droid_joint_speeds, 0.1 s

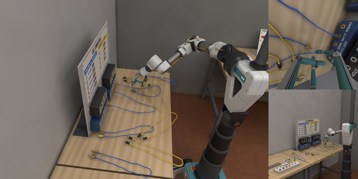R joints 33 75 -55 119 36 -71 82, 555 -475 79, 45 -26 -86, 73 -45 52, 35, tips 0 41 169, 14 8 199, -13 8 200. Torso joints 450. Base. Camera 672 849 1052, -7 -79 -61, -100 6 3

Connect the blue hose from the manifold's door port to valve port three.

[-0.04, -0.12, -0.03, -0.14, -0.04, 0.03, 0.01, 0.80, 0.000, 0.000, 0.000, 0.000, 0.000, 0.000, 0.000, 0.000, 0.000, 0.000, 0.000, 0.000, 0.00]
